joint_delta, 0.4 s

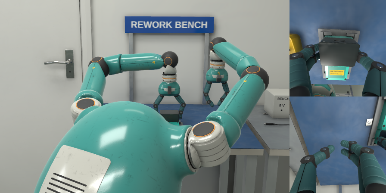R joints 149 41 -82 61 110 -104 -69, 603 -33 913, 1 1 -100, -55 84 0, 14, tips 0 -16 145, 12 15 147, -12 15 147. L joints 144 68 -81 104 -67 95 12, 503 132 854, 0 -1 -100, 55 -84 1, 71, tips 0 46 145, 12 -42 146, -12 -42 146. Torso joints 219. Base. Camera -773 -641 1309, 79 56 -24, 58 -82 0

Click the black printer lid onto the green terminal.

R500500500500500500500501t500500500i500500500m500500500 L502499502497503504500504t500503500i500497500m500497500
